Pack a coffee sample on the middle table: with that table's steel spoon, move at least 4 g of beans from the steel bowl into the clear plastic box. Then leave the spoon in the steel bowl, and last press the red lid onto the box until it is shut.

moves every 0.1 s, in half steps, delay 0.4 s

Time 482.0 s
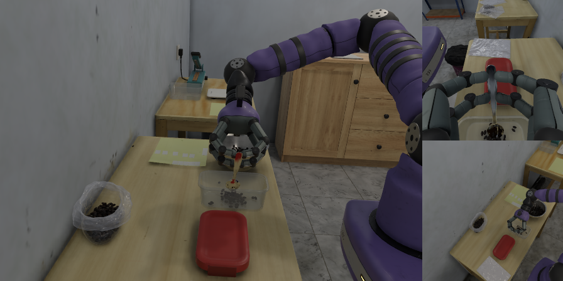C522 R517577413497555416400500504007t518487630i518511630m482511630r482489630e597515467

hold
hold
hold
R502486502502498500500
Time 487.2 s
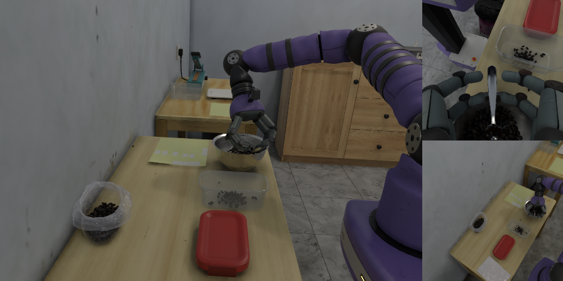C522 R532590461520577439405500469024t518480631i518520630m482519631r482480631e594523470

R488450502512502504500t500485513i500519516m500519516r500481516
R486444488520504508500t500482514i500514513m500514513r500486513
R485446470532506513500t500481510i500516508m500516508r500484508e537426469
R485456456540508517500t500481504i500518503m500518503r500482503
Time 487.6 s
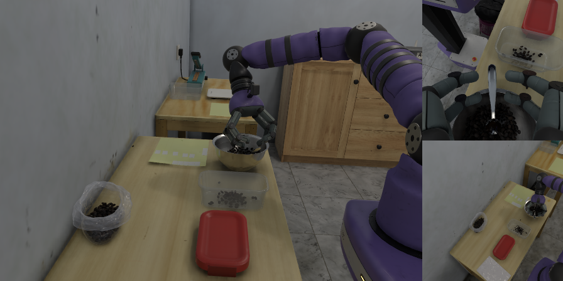C522 R531586463520577439405500469040t518471632i518528631m482528631r482472631e594521469

R483466440544510521500t500484500i500519501m500519501r500481501
R481478430546512523500t500489499
R480488418542514521500e531412431
R478496408536514521500t500498500e515420428
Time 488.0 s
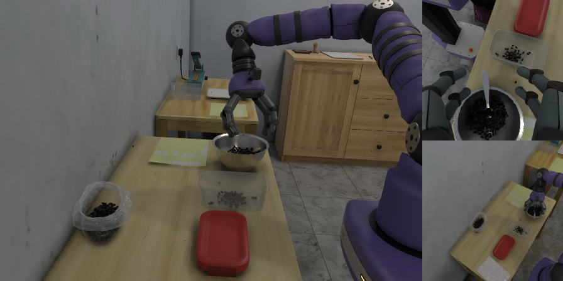C522 R528576459512588455404498472083t519450647i518548646m482548646r482452646e597509465

R476506404526514518500e497430432
R476512400516514514500e477442440
R474520401502512510500
R474526403492512504500
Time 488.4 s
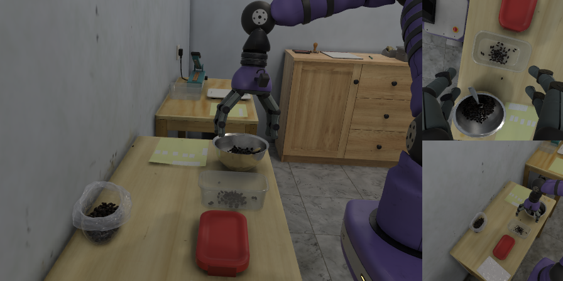C522 R523572444494599486402491480112t519436646i518564647m482564647r482436647e606489451

R476534410484512496500
R476540412480510492500
R478550418478510488500e415526526
R479558426478510484500e409540534
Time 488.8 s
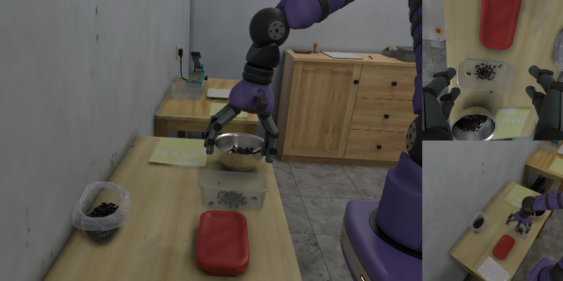C522 R517575422483599496402483489113t519436646i518564646m482564647r482436647e602475438

R483562444482508484500e415544530
R489558458486506486500
R494544474492504492500
R496530486496502496500
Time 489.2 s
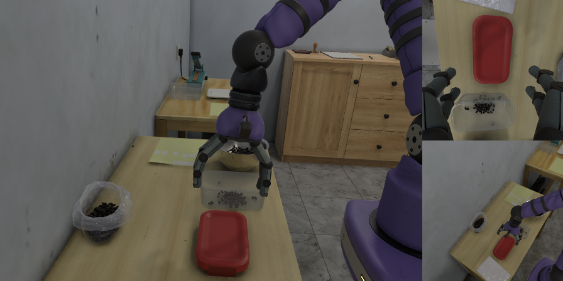C522 R513585403491598483400490499113t519436646i518564646m482564647r482436647e585476439

R500514494
hold
hold
hold
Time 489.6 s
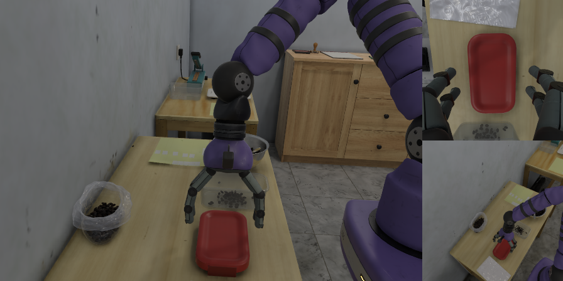C522 R511597394499597475400500504113t519436646i518564646m482564647r482436647e569485443

R500506502
R502514502
R502522500
R502526500
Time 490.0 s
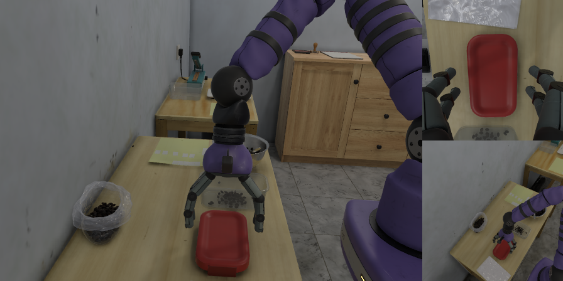C522 R511598394499597474400500504113t519436646i518564646m482564647r482436647e567486443

R500528500
R500526500
R500520500500498500500
R502512500
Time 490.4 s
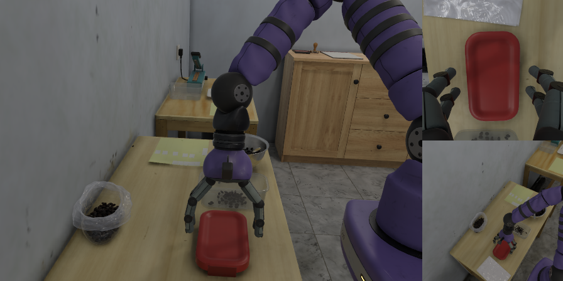C522 R511603394499597474400500504113t519436646i518564646m482564647r482436647e565488444

hold
R500500500
hold
hold
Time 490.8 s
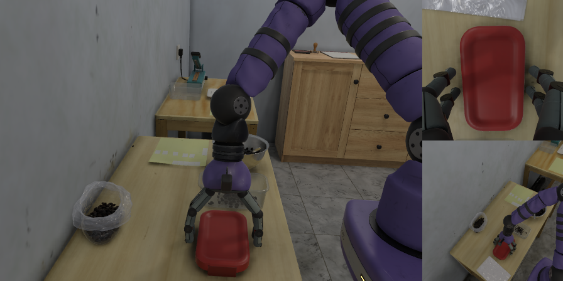C522 R511607394500597474400500503113t519436646i518564646m482564647r482436647e562489444

Rt500504500i500497500m500497500r500503500
Rt500510500i500491500m500491500r500508500
Rt500513500i500488500m500488500r500512500
Ri500488500m500488500r500512500
Rt500504500i500495500m500495500r500511500
Rt500500501i500490501m500490501r500509501
Rt500514501i500471499m500471499r500527499
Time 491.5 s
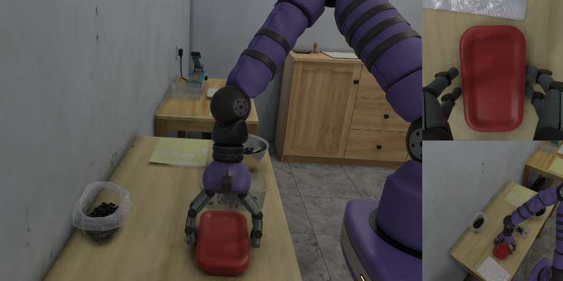C522 R511607394499597474400500503101t519442646i518559646m482559647r482440647e561490444

Rt500527499i500453493m500453493r500545494
Rt500532498i500451491m500451491r500550491
Rm500453491r500551491
hold
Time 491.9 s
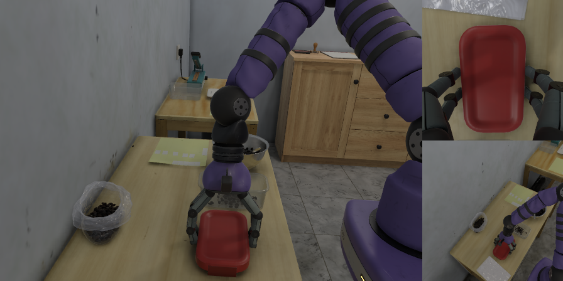C522 R511607394499597474400500503093t519445647i518554646m482554647r482445646e561490444

hold
R500490502500502500500
R502478502500504500500
R502464506502510500500e528480495
R502452510504520498500
R504444516504532496500
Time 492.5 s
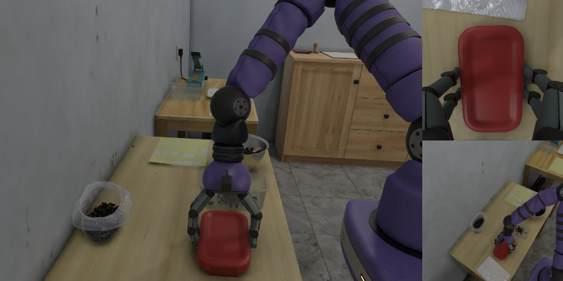C522 R511607394499597474400500503091t519445647i518552647m482552647r482445646e562490444

R504444520504540494500
R503450528506546494500
R505458532506550496500
R507462536504552496500e539462461
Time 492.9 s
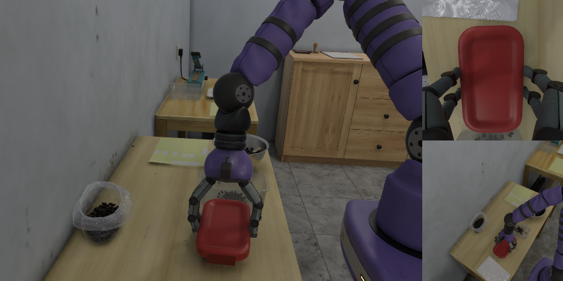C522 R511600395498597476401501512091t519445647i518552647m482552647r482445646e567485442

R507466540504552498500e537468463
R507472546504550498500
R507478546504550498500
R507484550504550500500
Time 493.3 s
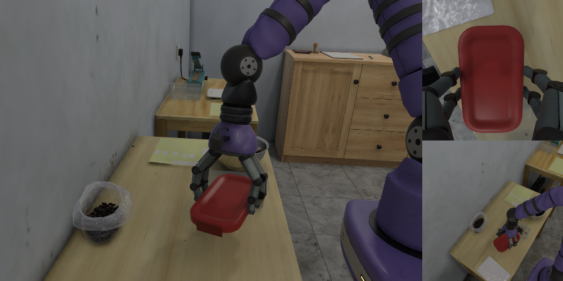C522 R512589401494598481411503545091t519445647i518552647m482552647r482445646e576474433

R509488550504550500500
R511494552502550502500
R509502552502552502500
R509510550500550502500e500498492
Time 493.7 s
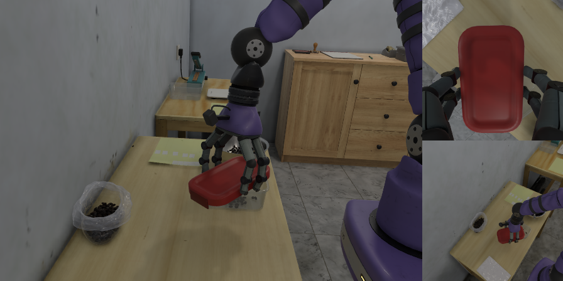C522 R513582411489599487435503576091t519445647i518552647m482552647r482445646e584467425

R507518548500546504500e496502502
R507526542502540504500e490504506
R505528532502530502500e484506510
R504524522500518502500
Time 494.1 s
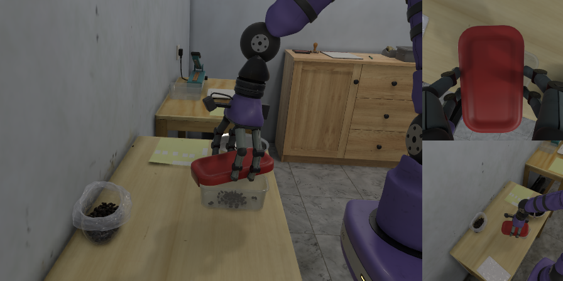C522 R515581423485599494469501595091t519445647i518552647m482552647r482445646e586464418

R502518512
R502510504500502500500
hold
hold
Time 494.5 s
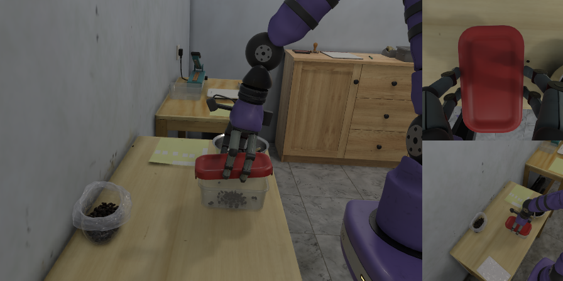C522 R516587432482598500499500600091t519445647i518552647m482552647r482445646e584465420

hold
hold
hold
hold
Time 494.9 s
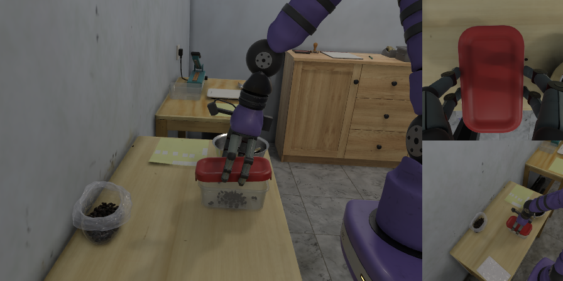C522 R517589434481598500503501600091t519445647i518552647m482552647r482445646e583466421

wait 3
R500506500502500502500
R500510500
R500512500
R500510500
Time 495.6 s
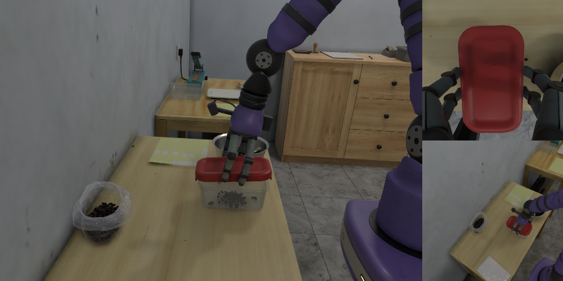C522 R517589434481598500503501600091t519445647i518552647m482552647r482445646e583466421

R504506500
R510502498
R510500498
R510500500
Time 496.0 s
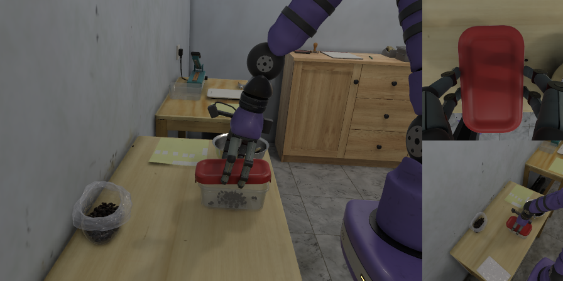C522 R516591434480598501503500600091t519445647i518552647m482552647r482445646e581466422

R508502500500500504500
R506504498500500508500
R504506494504500508500
R502506494508500508500
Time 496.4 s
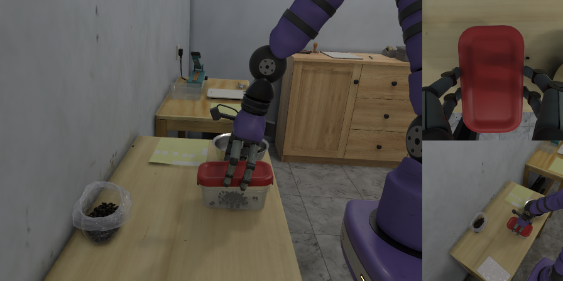C522 R518592434480598501503500600091t519445647i518552647m482552647r482445646e582466421

R502504492512498506500
R502502494514500504500
R500502496514500504500
R500502498512500504500
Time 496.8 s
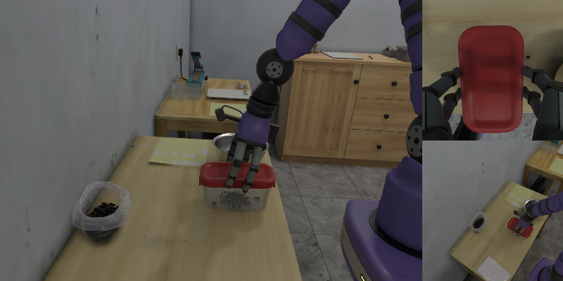C522 R519593434476597502503499600091t519445647i518552647m482552647r482445646e583465420

R498500504
R498500508
R498500512
R498502508
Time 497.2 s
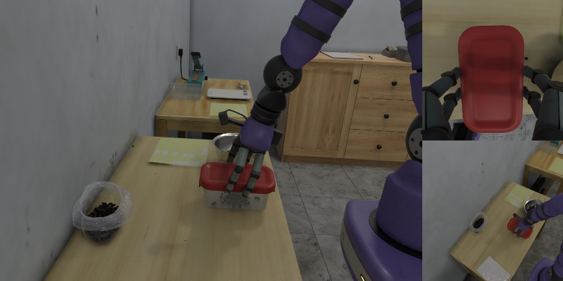C522 R519594432471595511503489599091t519445647i518552647m482552647r482445646e577462411

R498506508494500498500
R498504506486500498500
R498504508482500498500
R498504504484500498500
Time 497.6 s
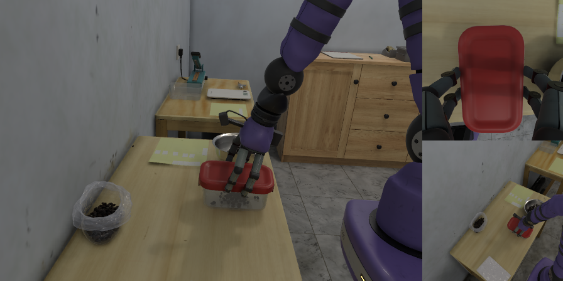C522 R519594434470595513503487599091t519445647i518552647m482552647r482445646e575462409

R498504502490500498500
hold
hold
R502500498
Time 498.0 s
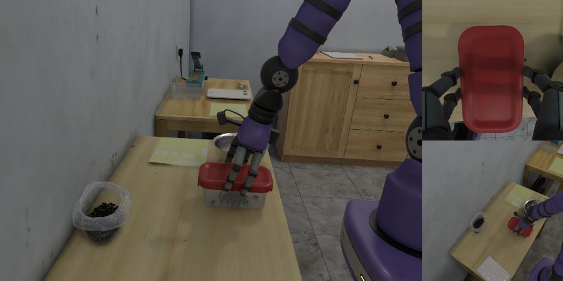C522 R518595435473596504503497600091t519445647i518552647m482552647r482445646e581467422

hold
hold
hold
hold
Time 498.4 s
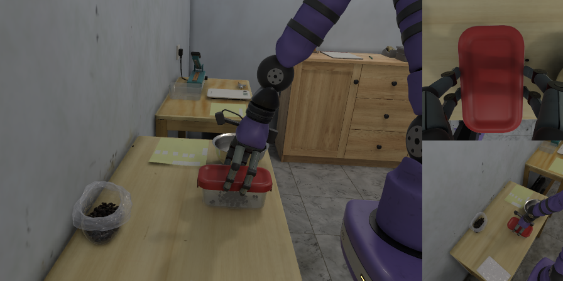C522 R518596435473596501503500600091t519445647i518552647m482552647r482445646e582467424

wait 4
R500502500
R500506500
R500510500
R500510500
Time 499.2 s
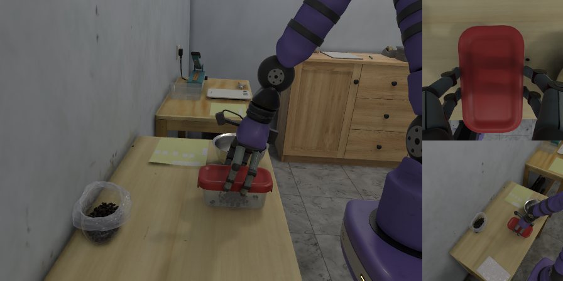C522 R518596435473596501503500600091t519445647i518552647m482552647r482445646e582467424

R500514500
R500520500
R500522500500500500500i500452491m500452491
R500522500
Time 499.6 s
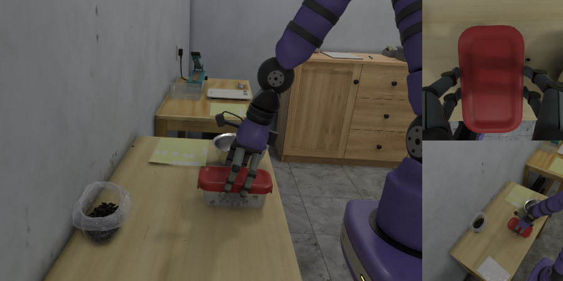C522 R518597435473596501503500600091t519445647i518552647m482552647r482445646e581468424

hold
hold
hold
hold
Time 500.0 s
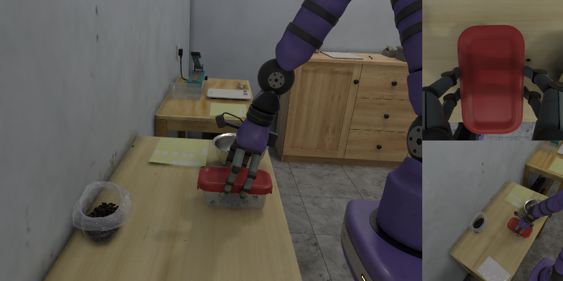C522 R518597435473596501503500600091t519445647i518552646m482552646r482445646e580468425

hold
R500518500t500518501i500470498m500470498r500532499
R500514500t500503501i500495501m500495501r500506501
R500508500t500499500i500501500m500501500r500499500
R500502500t500499500i500502500m500501500r500499500e506502506
R500498500t500499499i500502500m500501500r500499500e508502506
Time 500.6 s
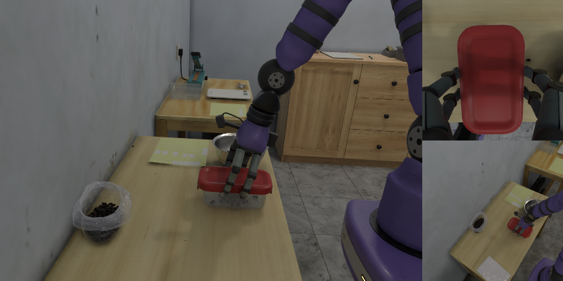C522 R518597435473596501503500600091t519445647i518552646m482552646r482445646e580468425

R500496500t500498500i500502500m500502500r500499500e504498500
R500494500t500494499i500507500m500508500r500494500e502496498
R500490500t500491500i500510500m500512500r500490501e506496496
R500476500t500494500m500509500r500493501e518492490
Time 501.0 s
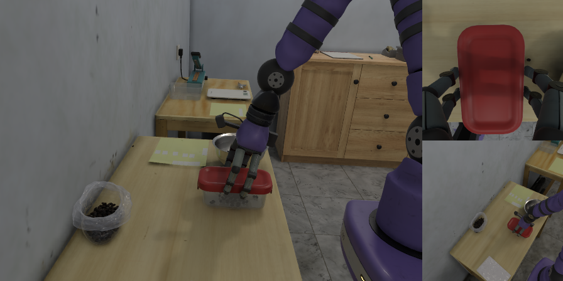C522 R518598435473596501503500600096t519443647i518554646m482554646r482443646e581468425

R500460498r500498500
R502438500502500500500
R500422500504500500500r500501500
R500416500506500500500
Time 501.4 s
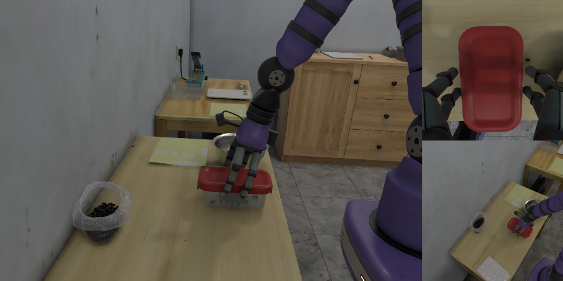C522 R518596435473596501503500600107t519437646i518560647m482561647r482437646e582468425

R500422500
R500440500502500500500e527484456
R500462500
R500482500
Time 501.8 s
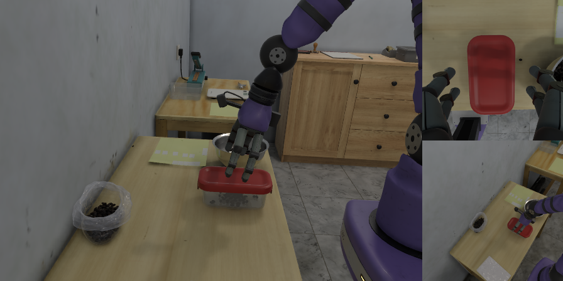C522 R518583435473596503503498600115t519434647i518565647m482565647r482435646e591463417

hold
hold
hold
R500500500502500500500
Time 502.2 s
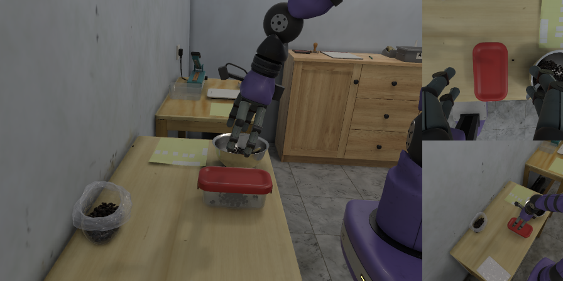C522 R518570435473596505503496600115t519434647i518565647m482565647r482435647e597459407

hold
hold
hold
hold
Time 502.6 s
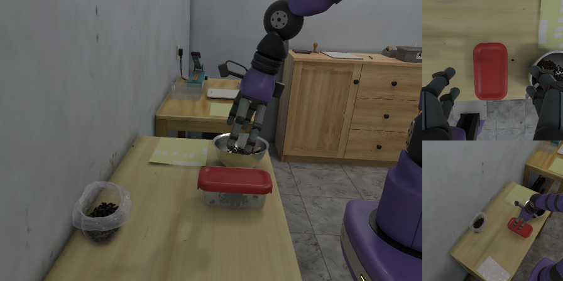C522 R518569435473596505503496600115t519434647i518565647m482565647r482435647e597459406

hold
hold
hold
hold
hold
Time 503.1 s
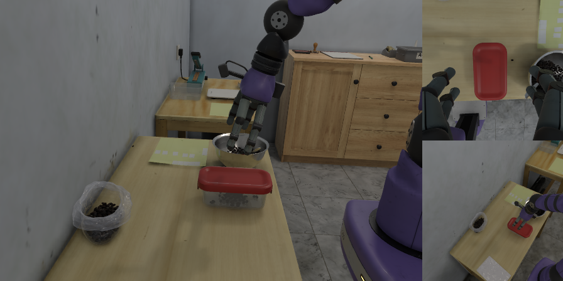C522 R518569435473596506503495600115t519434647i518565647m482565647r482435647e597459406

hold
hold
hold
hold
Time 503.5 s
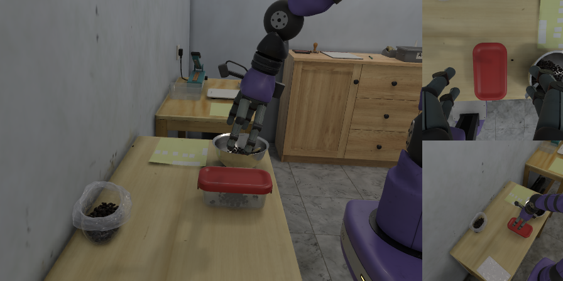C522 R518569435473596506503495600115t519434647i518565647m482565647r482435647e597459406

hold
hold
hold
hold
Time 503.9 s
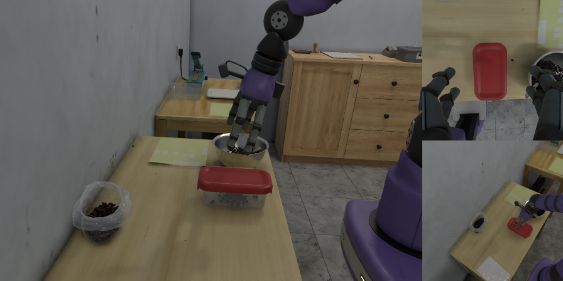C522 R518569435473596506503495600115t519434647i518565647m482565647r482435647e597459406

done
